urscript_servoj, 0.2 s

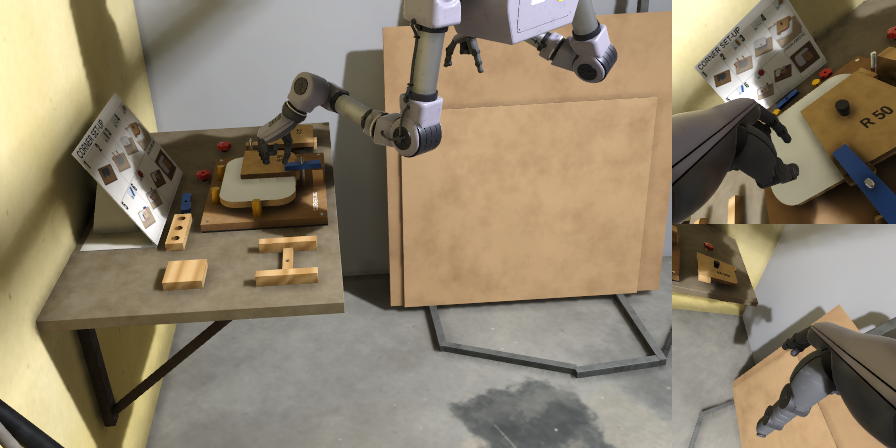R joints -16 25 135 18 -79 13, 384 -324 206, 0 -1 -100, 100 8 0, 96, tips 15 -12 123, 26 105 124, 5 106 126, -11 40 66, -27 38 59. L joints -1 4 101 -24 -76 52, 446 370 108, 0 -1 -100, -65 -76 1, 18, tips 15 -23 124, 22 -70 126, 5 -43 74, -11 -40 66, -27 -37 59. Torso joints 658. Base. Camera -938 1358 876, 66 -56 -50, -67 -74 -5
servoj([-0.2757, 0.4407, 2.3497, 0.3073, -1.3729, 0.2294]) # right
rq_move(0) # right
set_thumb([0.015, -0.012, 0.123]) # right
set_index([0.026, 0.105, 0.124]) # right
set_middle([0.005, 0.106, 0.126]) # right
set_ring([-0.011, 0.040, 0.066]) # right
set_little([-0.027, 0.038, 0.059]) # right
servoj([-0.0248, 0.0740, 1.7661, -0.4151, -1.3266, 0.9011]) # left
rq_move(207) # left
set_thumb([0.015, -0.023, 0.124]) # left
set_index([0.022, -0.070, 0.126]) # left
set_middle([0.005, -0.043, 0.074]) # left
set_ring([-0.011, -0.040, 0.066]) # left
set_little([-0.027, -0.037, 0.059]) # left
set_torso([0.658])
set_base([0.000, 0.000, 0.0000])

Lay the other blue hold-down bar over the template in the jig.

servoj([-0.2762, 0.4417, 2.3499, 0.3081, -1.3729, 0.2301]) # right
set_thumb([0.016, -0.012, 0.123]) # right
set_index([0.026, 0.105, 0.125]) # right
set_middle([0.005, 0.105, 0.126]) # right
servoj([0.0201, 0.0698, 1.6416, -0.5068, -1.3750, 1.1307]) # left
